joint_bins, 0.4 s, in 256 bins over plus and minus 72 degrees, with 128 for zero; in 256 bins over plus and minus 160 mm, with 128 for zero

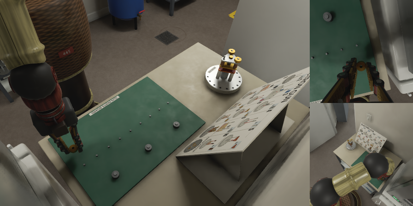R joints 20 31 41 85 1 23 -8, 544 -188 62, 0 0 -100, -23 -97 0, 22. Torso joints 411. Base. Camera 935 -236 666, -45 44 -78, 68 73 2

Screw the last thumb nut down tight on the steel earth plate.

112 121 128 133 127 130 100 0 128 128 128 128
